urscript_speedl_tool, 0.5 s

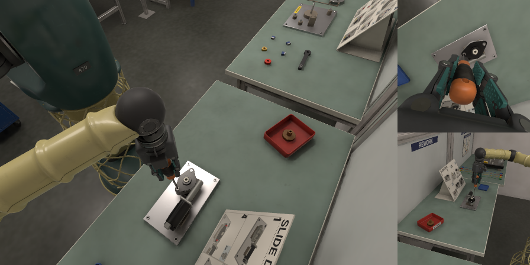R -124 531 253, 1 100 -1, 98 -1 22, 30. Camera 746, -6 83 56, 100 8 0

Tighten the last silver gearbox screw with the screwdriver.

speedl(in_tool([0.005, 0.003, 0.000, 0.00, -0.01, 1.93]), a=5)
rq_move(207)
